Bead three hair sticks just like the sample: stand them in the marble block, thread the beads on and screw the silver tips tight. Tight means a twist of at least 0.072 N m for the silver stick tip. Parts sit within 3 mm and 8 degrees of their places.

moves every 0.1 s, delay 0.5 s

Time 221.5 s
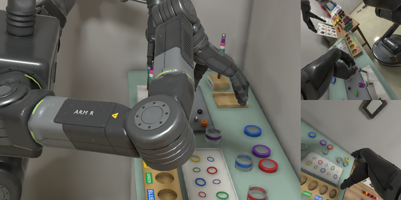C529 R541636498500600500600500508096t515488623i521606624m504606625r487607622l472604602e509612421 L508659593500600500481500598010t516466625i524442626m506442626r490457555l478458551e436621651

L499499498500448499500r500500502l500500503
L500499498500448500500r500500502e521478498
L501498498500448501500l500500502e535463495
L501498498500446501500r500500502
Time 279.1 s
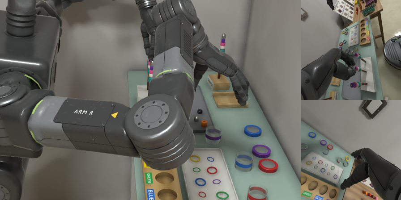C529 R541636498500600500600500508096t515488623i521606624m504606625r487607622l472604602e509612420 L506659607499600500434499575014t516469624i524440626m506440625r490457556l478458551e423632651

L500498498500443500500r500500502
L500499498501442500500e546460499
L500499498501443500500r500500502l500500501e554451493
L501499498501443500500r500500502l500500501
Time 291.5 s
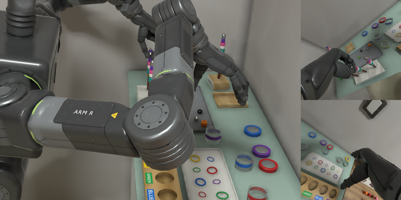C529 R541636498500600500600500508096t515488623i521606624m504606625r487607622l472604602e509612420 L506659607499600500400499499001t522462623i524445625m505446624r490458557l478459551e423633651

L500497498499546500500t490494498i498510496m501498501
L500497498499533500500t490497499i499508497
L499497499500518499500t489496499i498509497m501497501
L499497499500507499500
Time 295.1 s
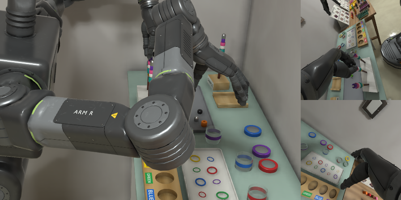C529 R541636498500600500600500508096t515488623i521606624m504606625r487607622l472604602e509612420 L507659607500600500458500591000t527461623i526445627m506451622r490459561l478460555e428628651

Lt498503501i500498500m500496501
Lt497507501i500492500m500491502r500500501l500500501
Lt493510501i499488499m501486502r500500502l500500502
Lt492508501i498494499m501489502r500501503
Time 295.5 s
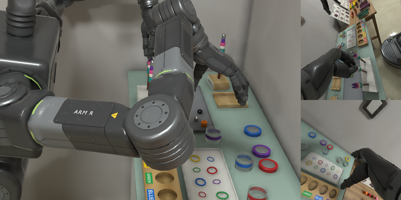C529 R541636498500600500600500508096t515488623i521606624m504606625r487607622l472604602e509612420 L507659607500600500458500591000t528461623i526443627m505451622r490459561l478460555e428628651

Lt492503500i499499499r500501503l500500502
Lt495500500i499503499r500500502
Lt496496500i500505499m500502500r500500502l501501502
L499498499500499500500t498495500i500506500m500504500
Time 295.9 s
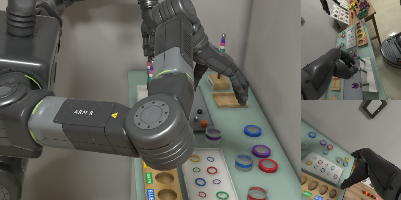C529 R541636498500600500600500508096t515488623i521606624m504606625r487607622l472604602e509612420 L507659607500600500458500591011t526467624i526437627m505443623r490459561l478460556e428628651

L499497499m500504500
Lt500496500i500505500m500504500l500500501
Lt500496500i500506500m500504500
Li500505500m500504500
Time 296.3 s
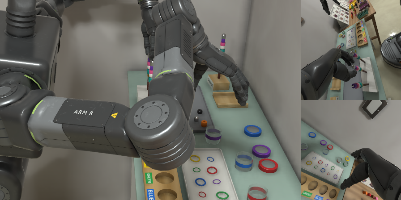C529 R541636498500600500600500508096t515488623i521606624m504606625r487607622l472604602e509612420 L507659607500600500458500591021t516471624i524435625m506435625r490460565l478461558e428628651

Lt500501500i499500500m500505500
Lm500505500
Lm500505500
Lt500498500i500502500m500501500
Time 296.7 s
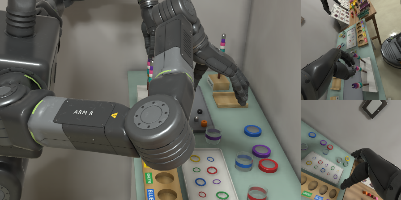C529 R541636498500600500600500508096t515488623i521606624m504606625r487607622l472604602e509612420 L507659607500600500457500590010t515466624i524441626m506441625r490460566l479461560e428628651

Lt500494499i500504499m500500499r500500499l500500499
Lr500500497l501500497
L500499499500499500500t501494498i499504498m500501499
L501498498t501495499r500500497l501499498
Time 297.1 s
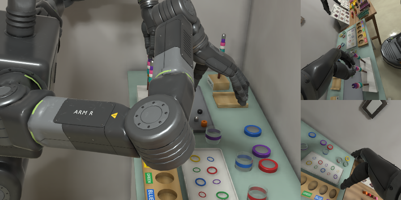C529 R541636498500600500600500508096t515488623i521606624m504606625r487607622l472604602e509612420 L507659607500600500457500590009t515467625i523441626m506446625r490460566l479461560e428628651

L501498498500499500500t500498500i500502500m500501500r500500499l500499500
L501498498t500501500i500500501m500499500r500500502l500500502
Lt500501500i500499500r500500502l500501502
L499499499500501500500t500502500i500498500m500498500
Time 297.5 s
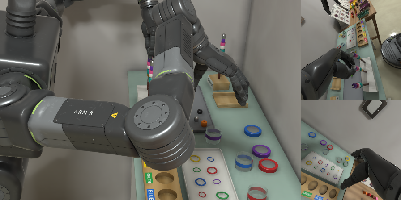C529 R541636498500600500600500508096t515488623i521606624m504606625r487607622l472604602e509612420 L507659607500600500457500590006t515465624i524442626m506446625r490460563l479461557e428628651

Lt500502500i500498499m500497500
Lt500503500i500497500m500496500
Lt500505500i500494500m500491501r500500501
Li500495500
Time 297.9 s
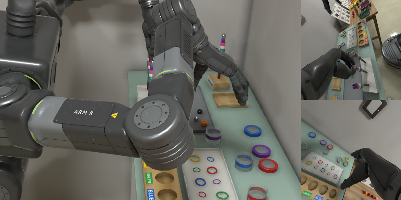C529 R541636498500600500600500508096t515488623i521606624m504606625r487607622l472604602e509612420 L507659607500600500456500590008t514466625i524441626m506446624r490460564l479461558e428627651

Lt501502500r500500501l500500501
Lm500498500
L499498499
L499493499i500501500
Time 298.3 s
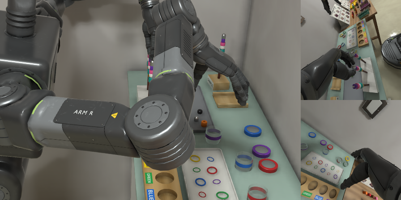C529 R541636498500600500600500508096t515488623i521606624m504606625r487607622l472604602e509612420 L507659607500600500457500590016t514470625i524437626m506440625r490460564l479461559e428627651

L500488499r500500501
L502485498
L506489496500501500500t500499500
L514500493500503500500e515486498
L523512490501506500500e523481496
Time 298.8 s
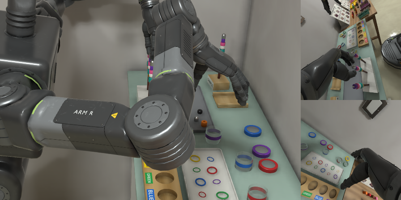C529 R541636498500600500600500508096t515488623i521606624m504606625r487607622l472604602e509612420 L507659607500600500457500590022t515472625i524434626m507435625r490460565l479461560e428627651

L529522488501512499500e534477494
L531527487500517499500
L529527488499519499500
L527526489500520500500
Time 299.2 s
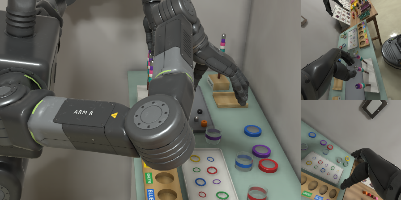C529 R541636498500600500600500508096t515488623i521606624m504606625r487607622l472604602e509612420 L509654606500600500458500591021t515471625i524435626m507435625r491460566l479461560e432624651

L523523490500520499500
L522523489500521499500e543502485
L522524490500520499500
L523526490500520499500
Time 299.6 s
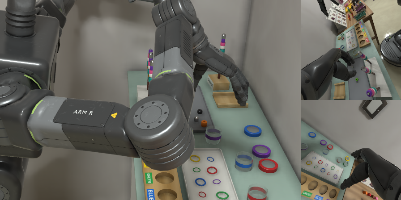C529 R541636497500600500600500508096t515488623i521606624m504606625r487607622l472604602e509612420 L519662603500600500471500596021t515471625i524435626m507435625r491460566l479461560e442617650

L525528490500520499500
L526532489500519500500
L524533489500515500500
L520531490501511499500e532515475
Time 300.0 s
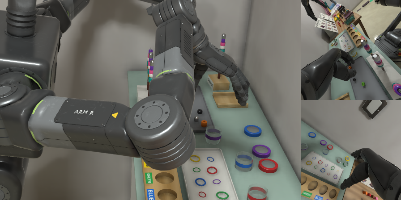C529 R541636498500600500600500508096t515488623i521606624m504606625r487607622l472604602e509612420 L530673599500600500502500600021t515471625i524435626m507435625r491460566l479461560e464616643

L512524494501506499500e520511483
L506515497e511507490
hold
L500501499
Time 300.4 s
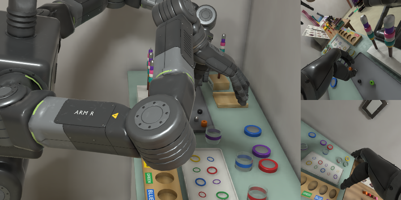C529 R541636498500600500600500508096t515488623i521606624m504606625r487607622l472604602e509612420 L539684596500600500525500597021t515471625i524435626m507435625r491460566l479461560e477619636

hold
hold
L499499499
L498503497
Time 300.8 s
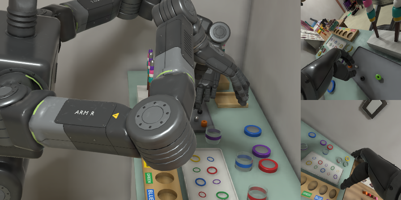C529 R541636497500600500600500508096t515488623i521606624m504606625r487607622l472604602e509612420 L546695593500600500535500594021t515471625i524435626m507435625r491460566l479461560e486624628

L496507494
L496514493
L497518494
L498517496
L498513498t500496500i500504500m500503500
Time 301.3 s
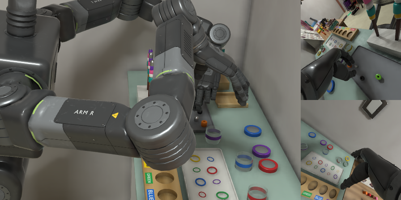C529 R541636497500600500600500508096t515488623i521606624m504606625r487607622l472604602e509612420 L546695593500600500535500594021t515471625i524435626m507435625r491460566l479461560e486625628

L499507499t500494500i500506500m500505500
L499503499t500494500i500506500m500505500
Lt500495500i500506500m500505500
Lt500495500i500506500m500505500
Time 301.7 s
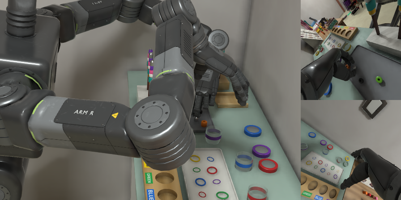C529 R541636497500600500600500508096t515488623i521606624m504606625r487607622l472604602e509612420 L545701591500600500535500594021t515471625i524435626m507435625r491460566l479461560e487628628

Lt500499500m500506500
Lt500495498i499503499m500502499
Lt501490497i498504498m499502498r500499498l500499498
Lt501485495i498505498m499503497r500500497l501500497
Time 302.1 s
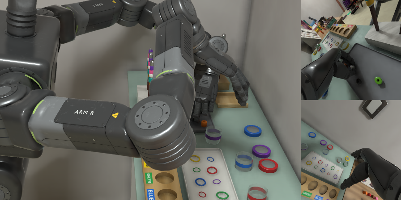C529 R541636497500600500600500508096t515488623i521606624m504606625r487607622l472604602e509612420 L545704591500600500535500594010t515465625i524441626m507440625r491460566l479461560e487629628

Lm500505497l501500497
Li499507498m500506498r500500497l501499497
Li499508497r499500497l501500497
L499496500r499500497l500500498
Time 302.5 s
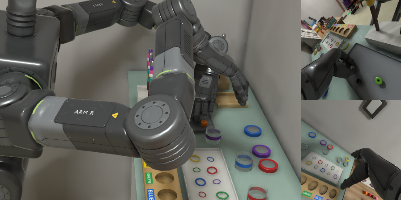C529 R541636497500600500600500508096t515488623i521606624m504606625r487607622l472604602e509612420 L545704590500600500535500594007t515465625i524444626m507443626r491460566l479461560e487629628

L499491500m500506497r500500497l500500498
L498481501500499500500e497489503
L495469502500498500500r500499497l500499498e492483507
L491459507500493500500e482479515
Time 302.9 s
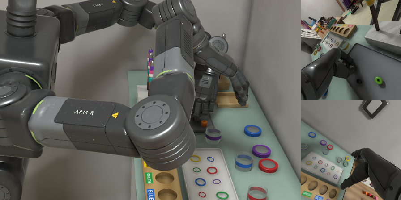C529 R541636497500600500600500508096t515488623i521606624m504606625r487607622l472604602e509612420 L545704591500600500535500594005t515462624i524443626m506442625r491460562l479460556e487629628

L485454512500487500500e472477522
L481457516500482500500t502488496r500499499l500499499
L479461517499480500500
L480467516499480500500
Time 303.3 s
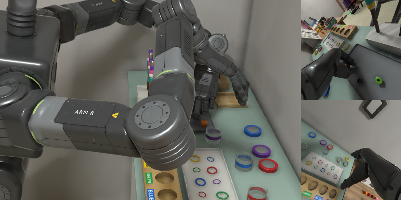C529 R541636497500600500600500508096t515488623i521606624m504606625r487607622l472604602e509612420 L544700591500600500534500594004t515463624i525444626m507442625r490460559l479460553e485625629

L481471515500480501500r499499499
L482473515500480501500
L481474515500479501500
L481474516500479500500e460501514
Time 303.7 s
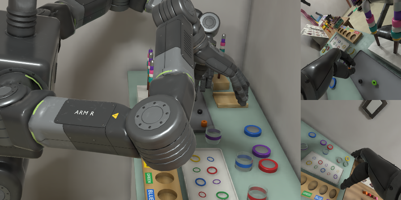C529 R541636497500600500600500508096t515488623i521606624m504606625r487607622l472604602e509612420 L540685595501600500520500598004t515463624i525444626m507442625r490459557l478459552e476619636

L480475516500480500500e461503512
L479476517500480500500e462507510
L478476518500480500500
L475474521500480501500
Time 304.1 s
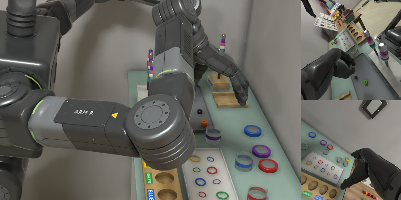C529 R541636498500600500600500508096t515488623i521606624m504606625r487607622l472604602e509612420 L531672602500600500489500599004t515463624i525444626m507442625r490458556l478459551e456617646

L472472525500480501500
L470474526500483500500
L470479524501488500500t503488496r500499499
L477488519501493501500
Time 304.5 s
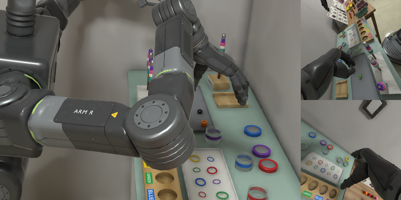C529 R541636498500600500600500508096t515488623i521606624m504606625r487607622l472604602e509612420 L523663609501600500462501592004t515463624i525444626m507442625r490458556l478459551e440620650

L485497512
L493502505
L497502501
L499500499
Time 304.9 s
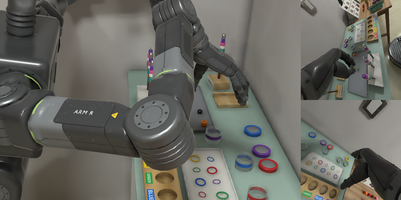C529 R541636498500600500600500508096t515488623i521606624m504606625r487607622l472604602e509612420 L513653618501600499440501580004t515463624i525444626m507442625r490458556l478459551e426628651

hold
hold
hold
hold
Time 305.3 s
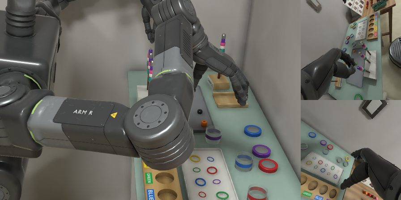C529 R541636498500600500600500508096t515488623i521606624m504606625r487607622l472604602e509612420 L507652623500600500436500577004t516463624i525444626m507442625r490457556l478459551e423631651

L500498499
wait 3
L497502496500500499500
L495506495
L495508495
L497507497
L498506498
